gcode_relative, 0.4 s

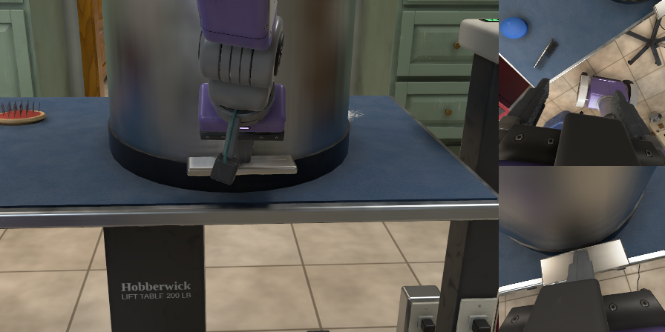R 680 60 74, 53 47 -71, 66 -75 0, 0. L 467 313 326, 0 0 -100, 0 -100 0, 94. Camera 124 -438 338, 70 61 -36, 66 -75 1

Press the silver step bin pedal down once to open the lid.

T1 G91 G1 X0.4 Y-0.2 Z-13.7 A0.1 B-0.1 C0.5 S0.2
